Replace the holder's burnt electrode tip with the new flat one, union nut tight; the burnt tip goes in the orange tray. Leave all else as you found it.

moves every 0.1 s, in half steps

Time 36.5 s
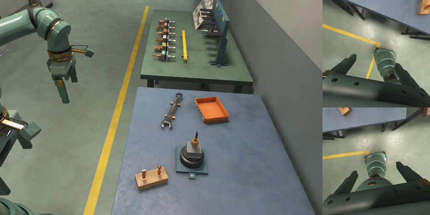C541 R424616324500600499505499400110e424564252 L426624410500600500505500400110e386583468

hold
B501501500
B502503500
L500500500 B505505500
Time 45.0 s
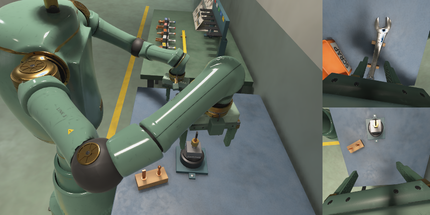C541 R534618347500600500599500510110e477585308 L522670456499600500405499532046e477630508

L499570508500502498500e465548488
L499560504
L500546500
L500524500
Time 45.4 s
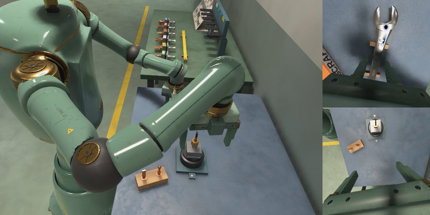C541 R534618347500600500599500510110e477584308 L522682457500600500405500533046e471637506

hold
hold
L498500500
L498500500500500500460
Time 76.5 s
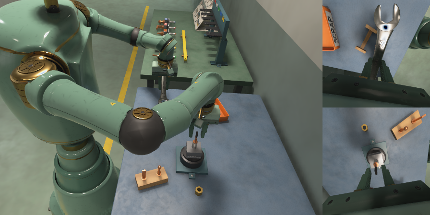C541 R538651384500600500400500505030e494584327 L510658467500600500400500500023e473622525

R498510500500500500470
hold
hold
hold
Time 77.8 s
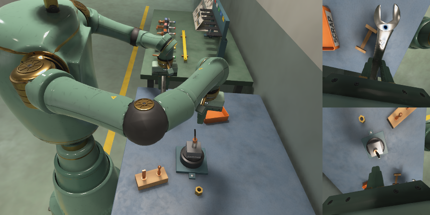C541 R541641394502600509401500517000e496580331 L510658467500600500400500500023e473622525

R523518565520524497500
R509508527
hold
R498498498500500500530
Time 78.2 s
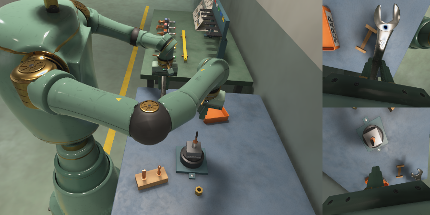C541 R544642400504599515403500524000e498584334 L510658467500600500400500500023e473622525

R491494481494494501500
R482488454486484502500
R474488431482476501500
R470494422480472501500
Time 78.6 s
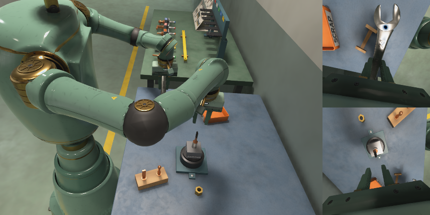C541 R540641390501600506401501512030e496581330 L510658467500600500400500500023e473622525

R477518439482478501500
R489546471490490502500
R497558492
R500548498
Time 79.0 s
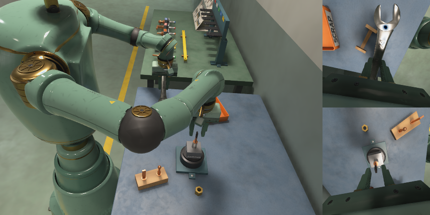C541 R538650384500600500400500505030e494582327 L510658467500600500400500500023e473622525

R498530498
R498512500
R498502500
hold
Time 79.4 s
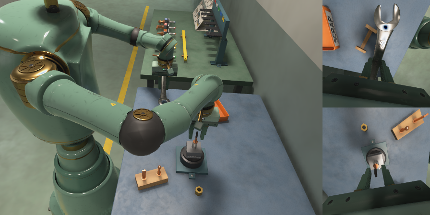C541 R538652384500600500400500505030e494584327 L510658467500600500400500500023e473622525

R498500500500500500470
hold
hold
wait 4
R498494500
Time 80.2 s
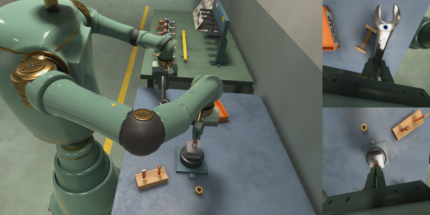C541 R538652384500600500400500505004e494585327 L510658467500600500400500500023e473622525

R498474500
R498452500
R498438500
R501438508502502500500
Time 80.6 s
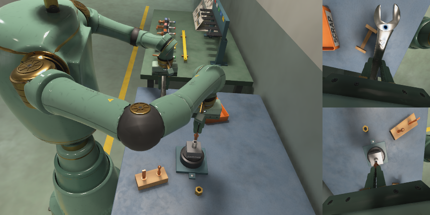C541 R538643384500600500400500505004e494580327 L510658467500600500400500500023e473622525

R513464538510514500500
R524494571520526499500
R534518592528532495500
R538528601531534493500
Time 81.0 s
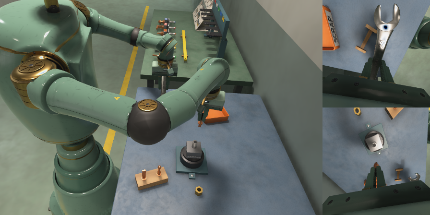C541 R544642399503599514403500523004e497583333 L510658467500600500400500500023e473622525

R540534603531536491500
R540536603529538489500
R542538600528538487500
R542538600528538483500
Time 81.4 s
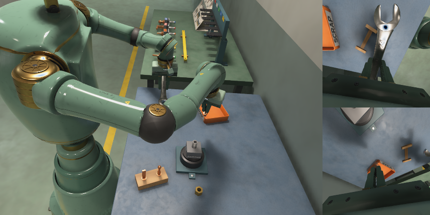C541 R552650420516594531412499548004e501593343 L510658467500600500400500500023e473622525

R543536598527538481500
R543534598527536481500
R543534598525536479500
R543536596523536478500
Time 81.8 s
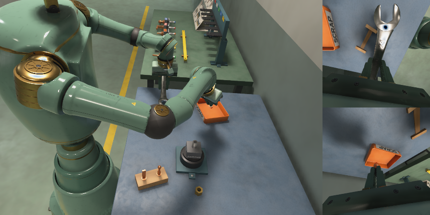C541 R562658440537584539428500569004e502604356 L510658467500600500400500500023e473622525

R542534592522536476500
R539532587520534476500
R530524568515528479500
R518516548510520486500
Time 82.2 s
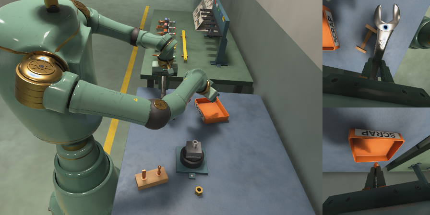C541 R569664456557573538444500583004e500613373 L510658467500600500400500500023e473622525

R508506525505510491500
hold
hold
hold
hold
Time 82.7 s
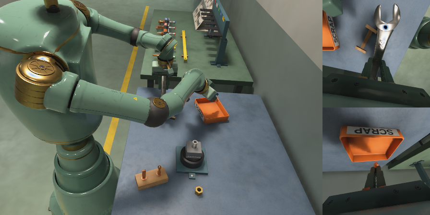C541 R570665458560571538446500584004e499615377 L510658467500600500400500500023e473622525

hold
R500500498
hold
R500498498
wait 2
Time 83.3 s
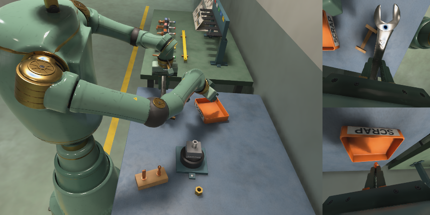C541 R570665458560571538446500584004e499615376 L510658467500600500400500500023e473622525

R502516500e501496506
R504536501502502500500e498500513
R503544504
R498544502
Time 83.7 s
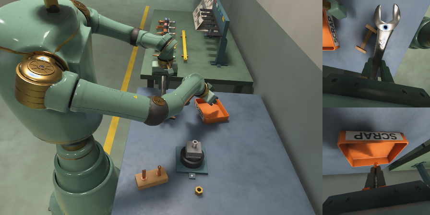C541 R571671458560571538447500585004e499616379 L510658467500600500400500500023e473622525

R498536498
R498526498
R498514500
R498506500500500500526
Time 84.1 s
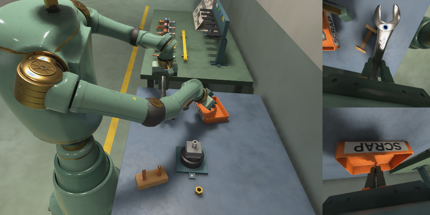C541 R571677458560571538447500585004e497619381 L510658467500600500400500500023e473622525

hold
hold
hold
hold
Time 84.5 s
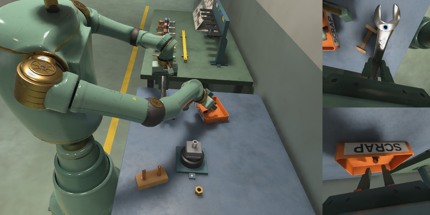C541 R571677458560571538447500585030e497619381 L510658467500600500400500500023e473622525

hold
hold
R500494500
R498464498
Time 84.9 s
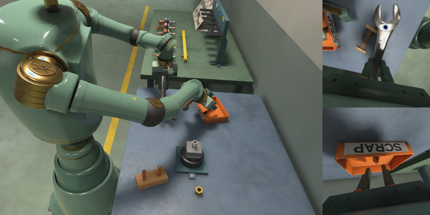C541 R571677458560571538447500585030e497619381 L510658467500600500400500500023e473622525

R493432493498500502500
R477416472495500505500
R459422448493502509500
R442444425492504514500
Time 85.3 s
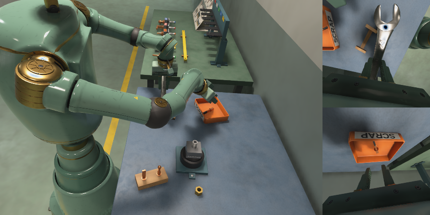C541 R566662453558573535448500585030e501611370 L510658467500600500400500500023e473622525

R432468412489506518500
R427488407487506520500
R425498405487504520500
R424502403489506520500
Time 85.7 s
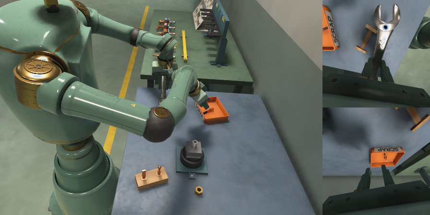C541 R552658434550582528451500587030e501604351 L510658467500600500400500500023e473622525

R424504401490506522500e482472420
R424504403490506522500
R424502403489506520500
R425502405487506520500
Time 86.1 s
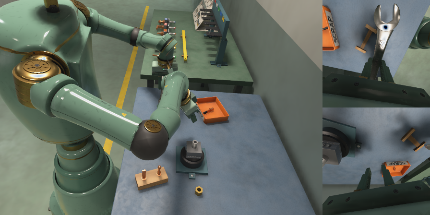C541 R537659414539590520455500590030e496600334 L510658467500600500400500500023e473622525

R424502403488506522500
R422502404490506522500
R422502404490506522500
R422502404490506522500
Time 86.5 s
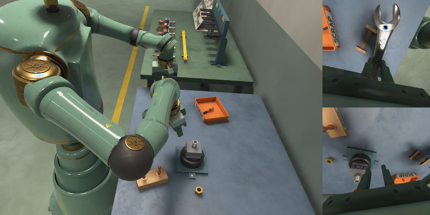C541 R521659395526596512459500591030e488596319 L510658467500600500400500500023e473622525

R422502402490506522500
R422500404492506522500
R425500405492506522500
R425502405492506522500
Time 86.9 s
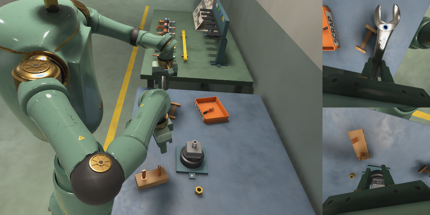C541 R506659375512599505464499593030e474593305 L510658467500600500400500500023e473622525

R428504411491504520500
R443506431493504516500
R459508452496502511500
R479506475497502507500
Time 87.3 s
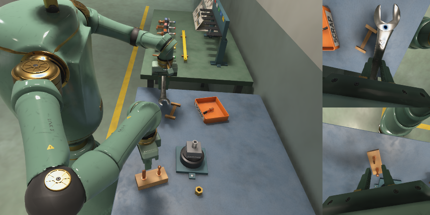C541 R494660360502600501466500594030e460591297 L510658467500600500400500500023e473622525

hold
R498500498
hold
hold
hold
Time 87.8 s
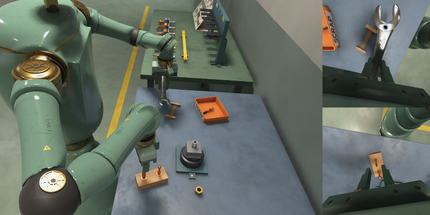C541 R493661359500600500467500594030e459591296 L510658467500600500400500500023e473622525

R500518500
R498538502500502500500
R498550502
R500550500500502500500
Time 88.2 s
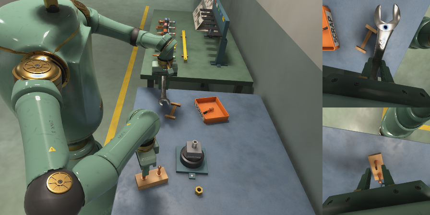C541 R493667359500600500468500595030e461594297 L510658467500600500400500500023e473622525

R498542500
R498530500
R498514500
R500504500
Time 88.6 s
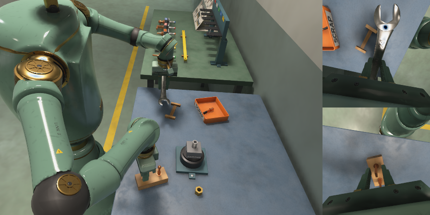C541 R493674359500600500468500595030e462596298 L510658467500600500400500500023e473622525

hold
hold
R498498500500500500470
hold
hold
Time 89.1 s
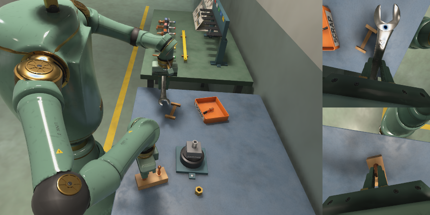C541 R493674359500600500468500595005e462596298 L510658467500600500400500500023e473622525

R500500498
hold
hold
hold
R500476500
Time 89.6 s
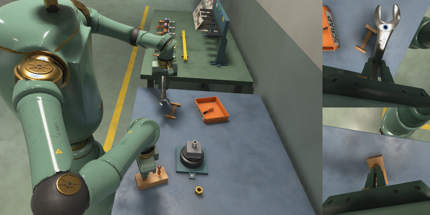C541 R493674359500600500468500595004e462596298 L510658467500600500400500500023e473622525

R500450500
R498436502500498500500
R501434504500496500500e497474496
R518434511500484500500e515472505
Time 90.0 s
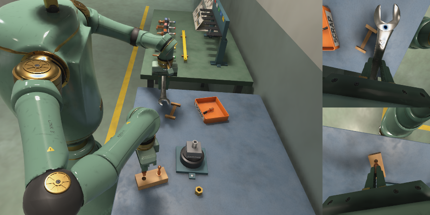C541 R493663359500600500467500594004e460592297 L510658467500600500400500500023e473622525

R538438520500470500500
R561444534498454500500
R575448544498442500500
R586454550500434500500
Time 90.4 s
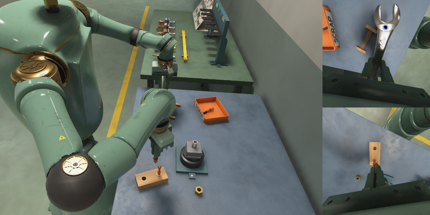C541 R505651366500600499440500580004e471587303 L510658467500600500400500500023e473622525

R588460552502432500500
R590464549502432498500
R590466549500430498500
R588472550500430498500
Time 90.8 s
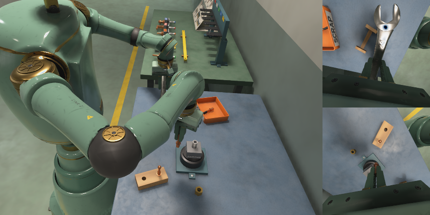C541 R524643376499600500409499542004e485582315 L510658467500600500400500500023e473622525

R583482548500434498500
R563500536502452498500
R538514522502470498500
R517514507
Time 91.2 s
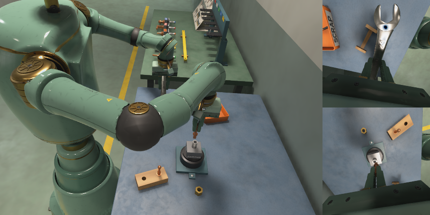C541 R537642384499600500400499507004e493580327 L510658467500600500400500500023e473622525

R504506501500496498500
hold
hold
R500514498
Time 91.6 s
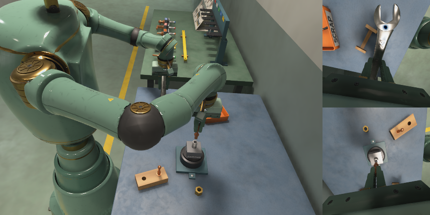C541 R538643384500600500400500505004e494580327 L510658467500600500400500500023e473622525

R499528496
R500534498
R500530498
R498526500
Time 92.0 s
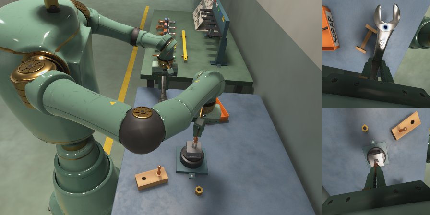C541 R538650384500600500400500505004e494583327 L510658467500600500400500500023e473622525

R498524500
R498516500
hold
hold
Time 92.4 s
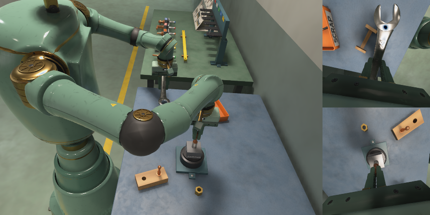C541 R538653384500600500400500505004e494585328 L510658467500600500400500500023e473622525

R500504498500500500526
hold
hold
hold
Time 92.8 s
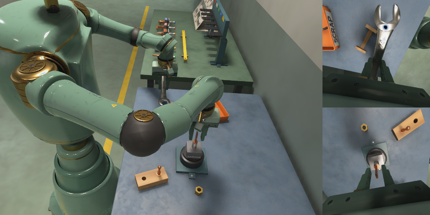C541 R538653384500600500400500505030e494585328 L510658467500600500400500500023e473622525

R498480500
R498450500
R498424498500496500500
R498414490500492500500
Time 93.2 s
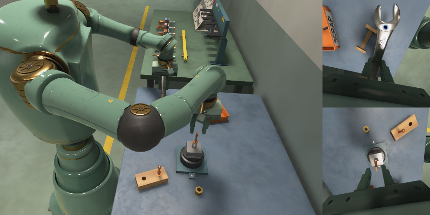C541 R538642383500600500400500503030e494581327 L510658467500600500400500500023e473622525

R500446474500478500500
R503510449500460500500
R506562432500448500512
R507582426500444500500
